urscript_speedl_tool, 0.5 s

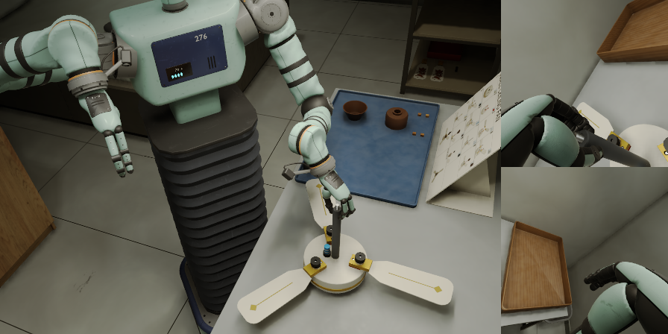R -282 527 639, 0 100 0, 38 0 -93, 81, tips 13 -10 103, 18 89 104, 3 90 105. L 129 892 788, 1 100 0, -73 1 68, 14, tips 14 -26 104, 17 -53 105, 3 -52 105. Base. Camera 1938, -6 67 74, 100 10 0

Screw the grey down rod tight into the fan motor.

speedl(in_tool([0.002, 0.000, 0.000, 0.00, 0.00, 0.00]), a=5) # right
rq_move(0) # right
set_thumb([0.000, 0.000, 0.000]) # right
set_index([0.000, 0.000, 0.000]) # right
set_middle([0.000, 0.000, 0.000]) # right
speedl(in_tool([-0.002, 0.000, 0.004, -0.02, 0.00, 2.07]), a=5) # left
rq_move(254) # left
set_thumb([-0.001, 0.000, 0.000]) # left
set_index([0.001, 0.004, 0.001]) # left
set_middle([0.000, 0.000, 0.000]) # left
set_base([0.000, 0.000, 0.000])
